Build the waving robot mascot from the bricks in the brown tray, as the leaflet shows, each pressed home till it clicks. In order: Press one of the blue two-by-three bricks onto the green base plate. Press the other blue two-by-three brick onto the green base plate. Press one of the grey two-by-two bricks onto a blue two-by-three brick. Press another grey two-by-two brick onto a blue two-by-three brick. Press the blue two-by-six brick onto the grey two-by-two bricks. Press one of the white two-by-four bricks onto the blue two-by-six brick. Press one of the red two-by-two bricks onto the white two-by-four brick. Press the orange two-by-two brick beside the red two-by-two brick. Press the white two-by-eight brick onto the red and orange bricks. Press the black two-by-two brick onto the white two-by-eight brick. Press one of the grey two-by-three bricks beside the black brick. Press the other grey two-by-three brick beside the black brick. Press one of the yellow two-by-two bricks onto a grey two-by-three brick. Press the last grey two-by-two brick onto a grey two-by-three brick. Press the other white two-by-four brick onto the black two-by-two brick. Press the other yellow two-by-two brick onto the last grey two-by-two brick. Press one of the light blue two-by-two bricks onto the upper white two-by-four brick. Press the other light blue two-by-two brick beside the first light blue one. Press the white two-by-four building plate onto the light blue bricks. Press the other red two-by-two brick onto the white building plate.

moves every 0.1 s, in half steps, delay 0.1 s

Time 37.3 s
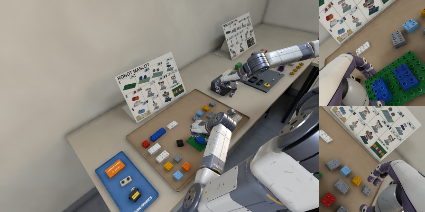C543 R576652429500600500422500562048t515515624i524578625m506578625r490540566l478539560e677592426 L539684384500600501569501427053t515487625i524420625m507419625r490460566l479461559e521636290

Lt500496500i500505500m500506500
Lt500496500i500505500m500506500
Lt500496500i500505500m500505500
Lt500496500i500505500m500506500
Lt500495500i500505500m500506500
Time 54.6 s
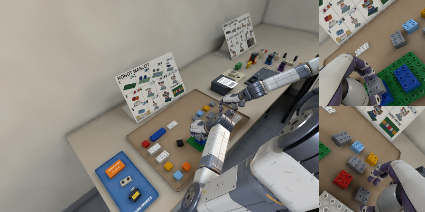C543 R583684425500600500428500570048t515515624i524578625m506578625r490540566l478539560e678605417 L538684385500600501568501426026t515475624i523434625m506434625r490458556l478459551e520636290

L501520498
hold
L501516498
hold
hold
R500528500t500513500i500488500m500489500 L501508498t501485496i499508498m500507497
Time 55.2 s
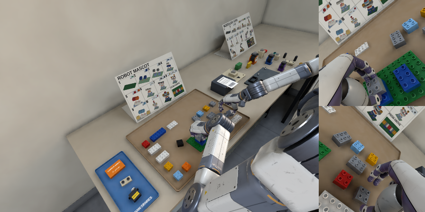C543 R583684425500600500428500570048t515515624i524578625m506578625r490540566l478539560e678605417 L538685385500600501568501426026t515474624i523434625m506434625r490458556l478459551e520636290

R499550497 L501502498t500501500i500501500m500501500
R499548497t500512500i500487500m500488500 L501500498t500502500i500498500m500498500
R498522499501500503500t500509500m500493500 Lt500504500i500496500m500496500
Rt501505498i500497499m500499499 L503500499t500509500i500489500m500489500r500501502l500501501
R503504499500500500500t502518495i499493498m500495498r500500498l501500498 L500496500t500510500i500488500m500489500r500501506l501503503
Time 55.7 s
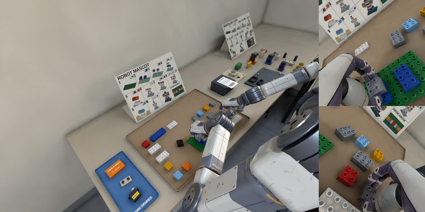C543 R583691425499600500428499570028t515524625i524566626m506567626r490540566l478539560e677608415 L538685385500600501568501426032t515478624i523430625m506430625r490458556l478459551e520636290

Rt503528490i498487495m500489495r500500497 L497476503t500506500i500493500m500493500r500501505l500502505
Rt503530489i498485495m500487495l501501497 L488454504
Rt503530489i498484495m499486495r500500497 L461436509500498500500r500500502l500500503e467484510
R500498500r500500497l501500498 L428436517i501501500e451474512
R497478497l500500498 L401456522r500500502l501500502
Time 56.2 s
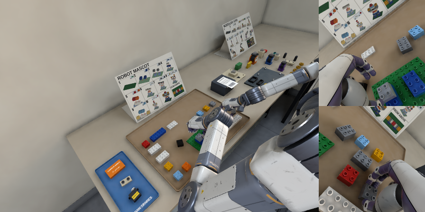C543 R583691425500600500428500570026t515527624i524567625m506568625r490540562l479540556e677609415 L533676386500600501568501427049t514485624i523421626m506421625r491459562l478461556e518634290

R490454492t504529489r500500497l500500498 L389484527r499500502
R470434477500502500500 L385508525l500500502
R448428456r500501497l500501498e464512511 L385520525r500500502l500500502
R425444435500504500500e438538501 L385530525499498502500r500500502
R413468427e417558490 L387534526
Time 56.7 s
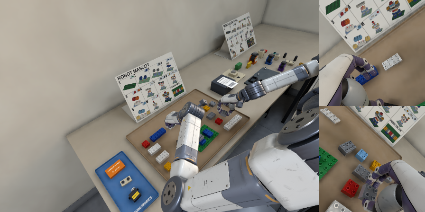C543 R576678419499600500429500570026t515527624i524567626m506568625r490541559l479540553e675608417 L506674393500600500568500427048t514485624i524422626m506421625r490459565l478461559e506628292

R406492422500504500500i497483495r500501498l500501498e405570475 L398536524
R406504422 L413536518500500500500
R417514428500502500500 L438530512
R432522440500502500500r499501499 L461522508
R453528458500502500500 L482514504
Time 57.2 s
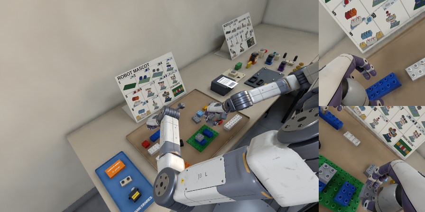C543 R554677401500600500431500572026t515527624i524567626m506568625r490542556l478542551e653623411 L485683398500600500569500427048t514485624i524422626m506421625r490459566l478461559e502623297

R474528478
R491520490
R497508497
hold
hold
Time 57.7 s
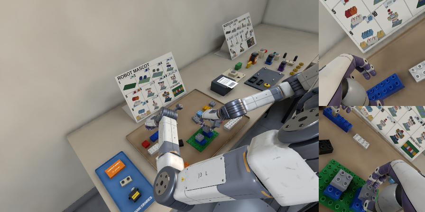C543 R549682396500600500431500573026t515527624i524567626m506568625r490542556l478542551e646628406 L483684398500600500569500427048t514485624i524422626m506421625r490459566l478461559e502623297

R500504500500502500500
R501508498
R503510499e499500502
R504510499e501498504
R503506499
R501504496
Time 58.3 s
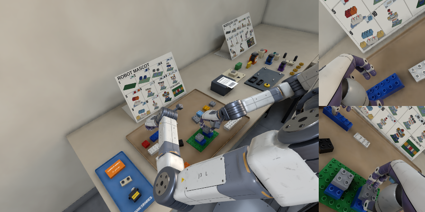C543 R550684396500600500432500573026t515527624i524567626m506568625r490542556l478542551e646628406 L483684398500600500569500427048t514485624i524422626m506421625r490459566l478461559e502623297

R499502497
R497502503
R501502504
R502502505
R504502499
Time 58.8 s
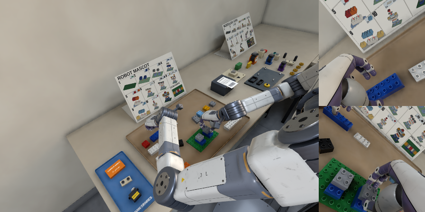C543 R549684396500600500432500573026t515527624i524567626m506567625r490542556l478542551e645628406 L483684398500600500569500427048t514485624i524422626m506421625r490459566l478461559e502623297

R502502494
R501508496
R498514499t502529490r500501500
R499518502
R499520502
